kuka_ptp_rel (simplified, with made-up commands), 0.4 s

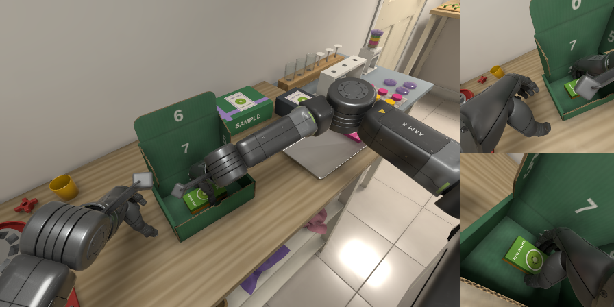R joints 102 11 -100 91 58 -80 91, 545 33 33, 0 0 -100, 100 -8 0, 63, tips 15 8 125, 21 85 125, 4 86 125, -13 87 122, -27 93 108. L joints 108 64 -91 114 83 -58 56, 503 200 138, -4 -34 -94, -100 9 1, 69, tips 15 -5 124, 21 -89 125, 4 -89 125, -12 -89 121, -27 -87 110. Torso joints 228. Base. Camera 167 219 585, 57 -43 -70, -63 -77 -4

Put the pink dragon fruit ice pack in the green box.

R: PTP_REL {A1 5.16, A2 2.09, A3 4.63, A4 3.92, A5 5.29, A6 -5.27, A7 -1.65}
R: GRIP(63.5)
R: SET_little({little_x 0.1, little_y -3.2, little_z 1.0})
L: PTP_REL {A1 -0.06, A2 0.01, A3 -0.04, A4 0.07, A5 -0.09, A6 0.05, A7 0.07}
